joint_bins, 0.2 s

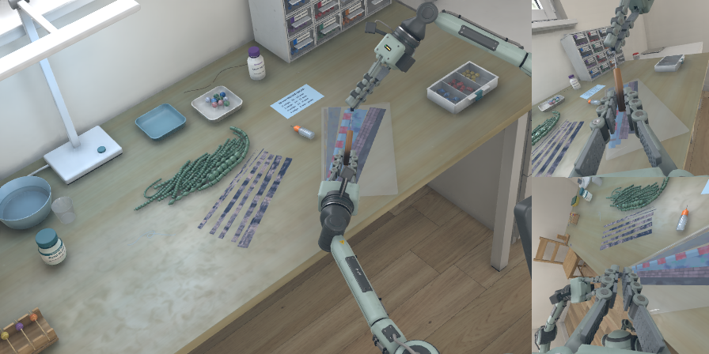R joints 4 103 16 71 134 -77 26, 544 -554 199, 64 43 -63, -33 -59 -73, 7. L joints 89 -16 -86 48 -20 31 -78, 562 -442 121, -5 -99 -10, -100 6 -7, 13. Torso joints 124. Camera 418 860 1390, 18 -69 -70, -98 -13 -13

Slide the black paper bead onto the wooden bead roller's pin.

130 127 128 129 127 128 129 0 128 128 128 128 128 128 128 1 128
